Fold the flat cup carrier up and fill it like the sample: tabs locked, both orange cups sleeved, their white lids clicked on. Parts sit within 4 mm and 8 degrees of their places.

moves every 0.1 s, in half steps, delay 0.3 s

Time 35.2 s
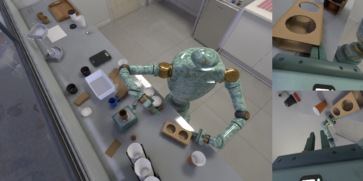C561 R528718326569547445491580559018e467718419 L591794316423544547552499586001e688761337

R499498503
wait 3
L501500502
L501504502
L500508500
L500510500
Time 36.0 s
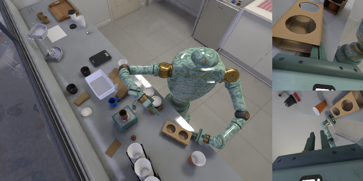C561 R527718326569547445491580559018e467719420 L591794316423544547552499586001e687761337

L501508502
L500498500
hold
hold
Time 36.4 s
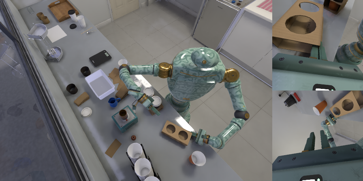C561 R528718326569547445491580559018e467718420 L591796316423544547552500586001e687761337

hold
hold
hold
L501500502500500500513
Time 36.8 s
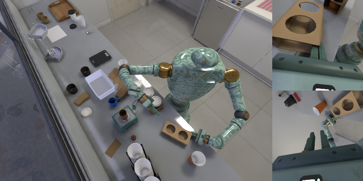C561 R528718326569547445491580559018e467719420 L591796316423544547552499586001e687761337

hold
hold
hold
L504496498
L521486488
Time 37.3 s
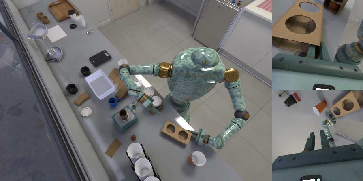C561 R528718326569547445491580559018e467719420 L591796316423544547552499586014e687761337

L543472474500498500500
L559452457500490496500
L565432446499480489500
L550410439500468482500
L533396437501458479540
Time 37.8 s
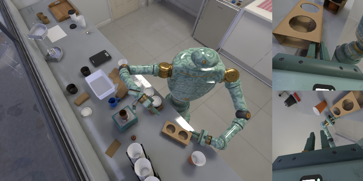C561 R527718326569547445491580559018e467719420 L597792312423544546551499586014e692757337

L523390430500448478540
L521396420500442478540
L524414403499436480540
L527438388499434485540
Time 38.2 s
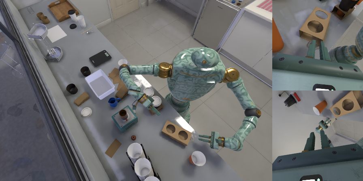C561 R528718326569547445491580559018e467719420 L606773298420555525526494596038e702744336

L532464375499432489518
L534484367497432490500
L537500363495434494500
L540510364492436497500
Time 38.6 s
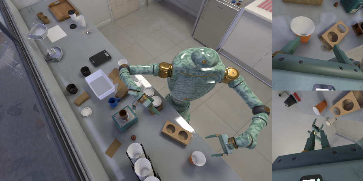C561 R528718326569547445491580559018e467719420 L612756276426566488478494597110e702733333

L539520371492444502500
L534526385492456502500
L527530411494468501500
L517524440496480500500
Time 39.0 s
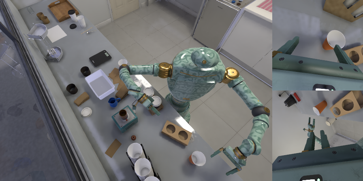C561 R527718326569548445491580559018e467719420 L619756247442567454436498577109e694731329

L509516469497490499500
hold
L502504499500498500500
L501502502
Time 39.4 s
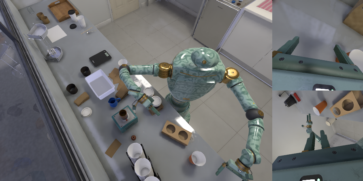C561 R527718326569548445491580559018e467719420 L624760230452564441422500563109e685732326

hold
hold
B496496500
B490490500
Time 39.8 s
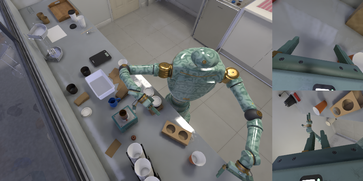C561 R528718326569547445491580559018e467719420 L624761229453564440421500562109e684732326

B483484500
B477478499
B472473499
B469470499
